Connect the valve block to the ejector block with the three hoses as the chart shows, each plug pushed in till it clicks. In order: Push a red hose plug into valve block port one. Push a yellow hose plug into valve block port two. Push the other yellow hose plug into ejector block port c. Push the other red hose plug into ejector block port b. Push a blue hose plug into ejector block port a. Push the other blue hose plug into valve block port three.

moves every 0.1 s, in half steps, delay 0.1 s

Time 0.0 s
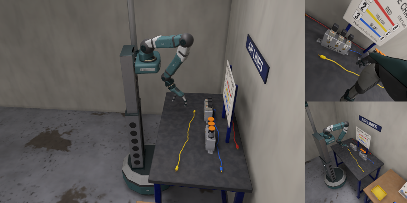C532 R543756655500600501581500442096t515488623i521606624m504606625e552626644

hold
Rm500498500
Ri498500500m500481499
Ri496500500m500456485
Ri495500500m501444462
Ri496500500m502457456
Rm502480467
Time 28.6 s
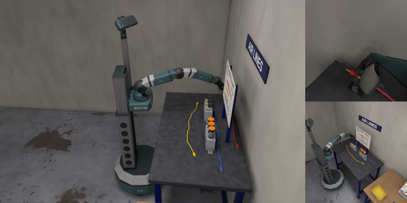C532 R662789725506596526598499480002t518533606i518556609m507544564e545711702

R479380516535534490500
R470378519538534490500
R462380519537528488500
R449386520532522487500i506476482
R437388522528516486500t501519488i506475481
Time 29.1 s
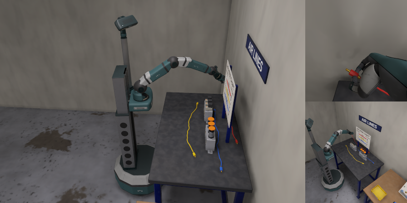C532 R656756730526582551588502452003t518533606i518556609m507545563e533686702

R429390523525512486500i506475480
R425392525524508487500
R425394525524508487500
R424394526524506487500
R425392525524504487500
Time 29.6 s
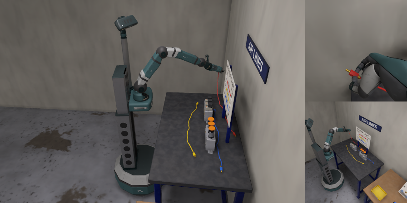C532 R638727736543563564582503442003t517533607i518556609m507545563e510664701

R429390523524504487500
R435388520521502487500
R438384517520502489500
R441382515518500490500
R442382513517500491500
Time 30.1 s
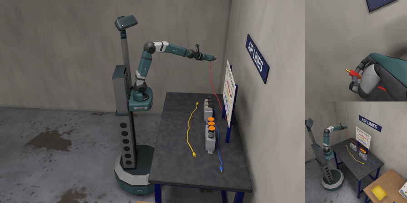C532 R621697741552543574580506440003t517533607i519556609m507545563e486654697

R445380513515500490500
R446380512515498490500
R446384512514498491500
R446392512513498493500
R446400512510496493500
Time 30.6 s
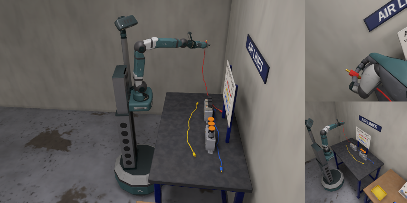C532 R606665744555527579581507442003t517533607i519556609m507545563e469651693

R448410513506496494500
R448418513504494496500
R449422515503494497500
R446426515501494499500
R439434516499492501500
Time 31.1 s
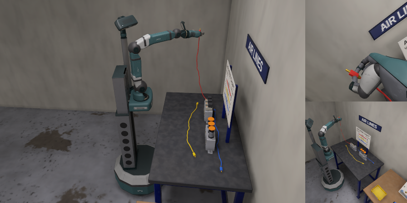C532 R592642746553520583583507445003t517533607i519556609m507545563e459651689

R431444519496490507500
R422454522493488516500
R420464522492488520500
R425474522492488520500
R439482519493490516500
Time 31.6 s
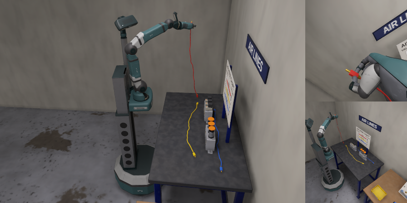C532 R574628751543528586587513452003t517533607i519556609m507545563e452651686

R458490514494492511500
R476494510496494507500
R489496506
hold
Ri506474479
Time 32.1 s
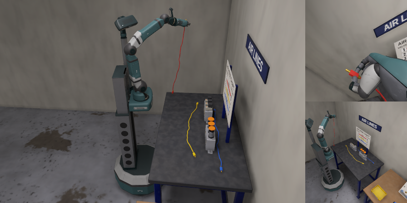C532 R564626753536535587588518456003t517533607i519556609m507545563e452652685

hold
hold
hold
hold
hold
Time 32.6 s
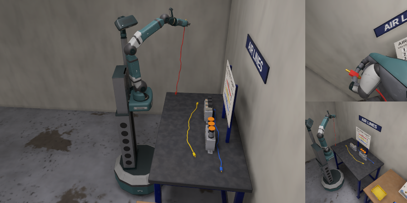C532 R564626754536535587588518456003t517533607i519556609m507545563e452652685

hold
hold
hold
hold
hold
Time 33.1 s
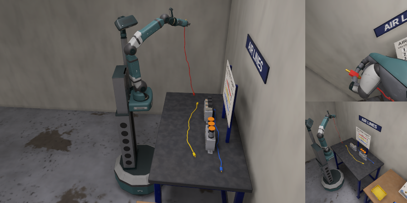C532 R564626754536535587588518456003t517533607i519556609m507545563e452652685

hold
hold
hold
hold
hold
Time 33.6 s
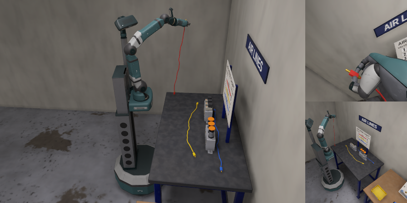C532 R564626754536535587588518456003t517533607i519556609m507545563e452652685

hold
hold
hold
hold
hold
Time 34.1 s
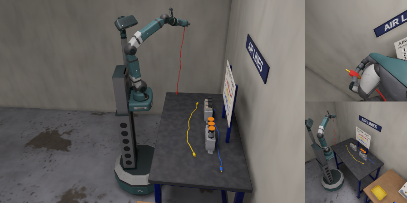C532 R564626754536535587588518456003t517533607i519556609m507545563e452652685

hold
hold
hold
Rt501518489i506474478
hold
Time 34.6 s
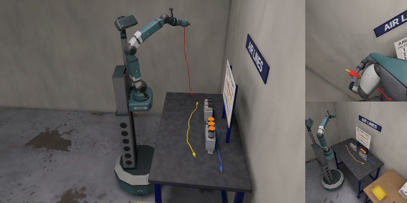C532 R564626754536535587588518456003t517533607i519556609m507545563e452652685

hold
hold
hold
hold
hold
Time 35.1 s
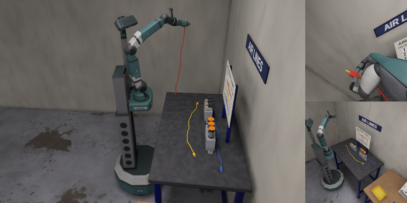C532 R564626754536535587588518456002t516533607i519556609m507545563e452652685

hold
hold
hold
hold
hold
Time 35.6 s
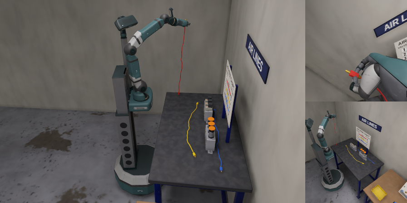C532 R564626754536535587588518456002t516533607i519556609m507545563e452652685

hold
hold
hold
hold
hold
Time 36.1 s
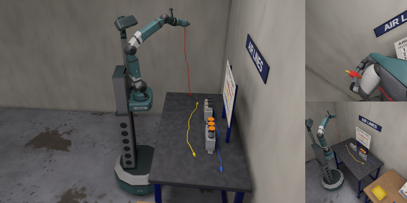C532 R564626754536535587588518456002t515533607i519556609m507545563e452652685

hold
hold
hold
hold
hold
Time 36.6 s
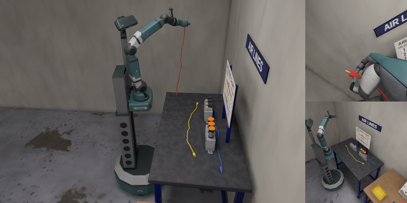C532 R564626754536535587588518456002t515533607i519556609m507545563e452652685

hold
hold
hold
hold
hold
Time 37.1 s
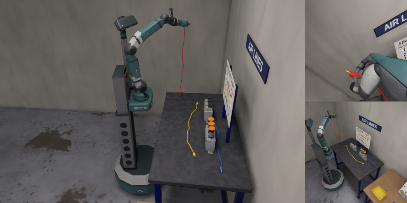C532 R564626754536535587588518456002t515533607i519556609m507545563e452652685

hold
hold
hold
hold
hold
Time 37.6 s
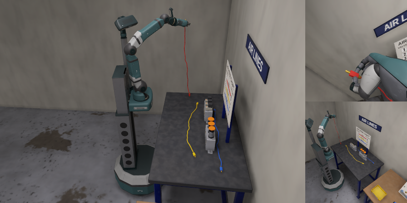C532 R564626754536535587588518456002t515533607i519556609m507545563e452652685

R503494483499504501500
R504486462499508504500
R504474431499516504500
R506466402497524506500t504518489
R506460377497530506500
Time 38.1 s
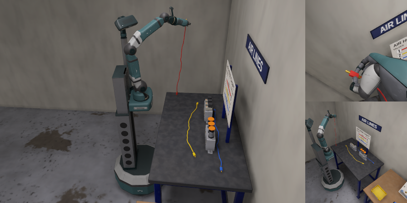C532 R564624749539536585586520453002t515533607i519556609m507545563e451652685

R506458363499536504500
R502462353500540503500
R497470349499542504500
R490478345499542504500
R487486342499544504500
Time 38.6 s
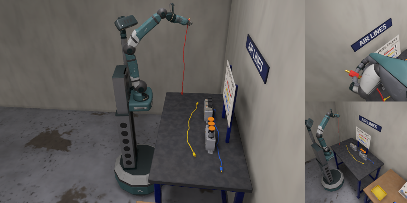C532 R566614716560538570568522430003t516533607i519556609m507545563e449652690

R483490340497546503500
R480494338499546501500
R477498340499546499500
R472498340497546494500
R466500340496546493500
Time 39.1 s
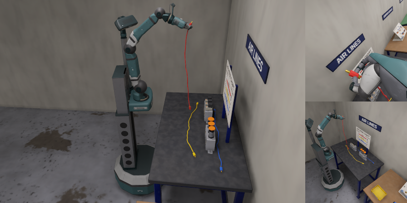C532 R563611673583540539532523408003t516533607i519556609m507545563e450652695

R459502342496546493500
R452506343493544493500
R445508345491544492500
R438510349489542489500
R434510351487542487500
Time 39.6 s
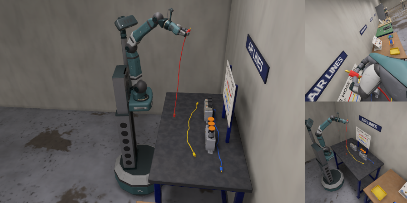C532 R554612633594535504497519402003t516533607i519556609m507545563e453652700

R435510352487540487500
R438512352487536490500
R441518355489532492500
R444524363490530493500
R451532373489524494500
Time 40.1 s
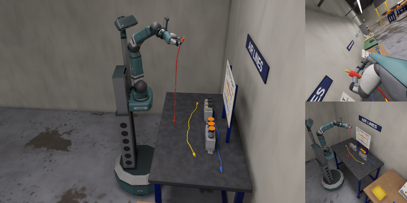C532 R540615596593525471468510406003t516533607i519556609m507545563e458651700

R458538383490520496500
R467546397491518494500
R475550414493514496500
R491556446
R510562482499500499500
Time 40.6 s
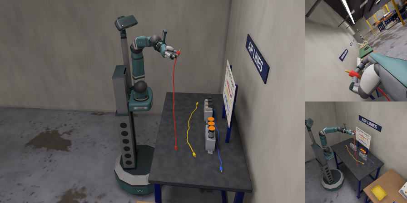C532 R532623570588519456454506411003t516533607i519556609m507545563e464650692

R533568524501492499500
R551572559504486501500
R563576584506480503500
R569580596509478503500
R573586597511476503500
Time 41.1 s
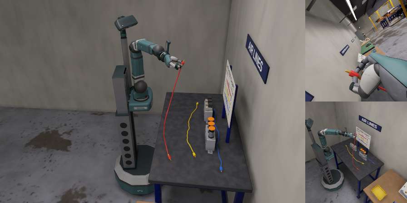C532 R539640573590519461459506409003t516533607i519556609m507545563e461651697

R573590594513476504500
R570598586517478506500
R564606580521480510500
R560614579524482510500
R554618579524482510500
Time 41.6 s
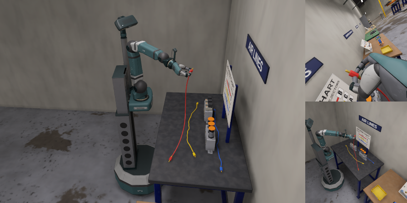C532 R557667599595526483478518404003t516533607i519556609m507545563e455652702

R546620584521484510500
R539620589520484508500
R533618592520484508500
R528618592520484511500
R523616590520484517500
